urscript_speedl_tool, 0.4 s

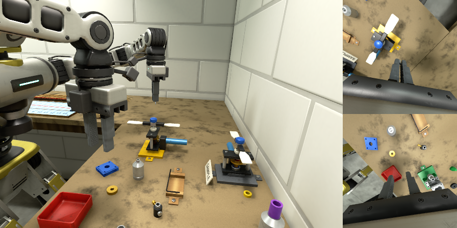R -139 190 356, 0 100 0, 89 0 -46, 32. L -54 183 701, 0 100 -1, -28 1 96, 5. Base. Camera 1210, 1 33 94, 100 -3 0

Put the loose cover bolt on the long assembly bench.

speedl(in_tool([0.000, 0.000, 0.000, 0.00, 0.00, 0.00]), a=5) # right
rq_move(181) # right
speedl(in_tool([-0.007, 0.044, 0.000, -0.01, -0.02, 1.60]), a=5) # left
rq_move(255) # left
set_base([0.000, 0.000, 0.000])
